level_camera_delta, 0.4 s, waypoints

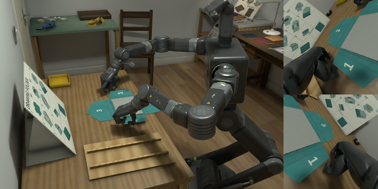R -165 770 1375, -4 100 -1, -68 -3 -74, 17, tips 20 24 107, 17 69 107, 6 44 74, -10 40 66, -22 39 60. L -64 769 1056, -4 100 0, 98 3 -21, 16, tips 20 -26 106, 17 -70 108, 6 -44 74, -10 -40 66, -22 -39 60. Base. Camera 783, 1 50 87, 100 -2 0

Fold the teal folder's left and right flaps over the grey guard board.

R499504501501500501501t498500500i500500500m500500500r500500500l500500500 L500505499499500500501t498501500i500500500m500500500r500500500l500500500 B500500500
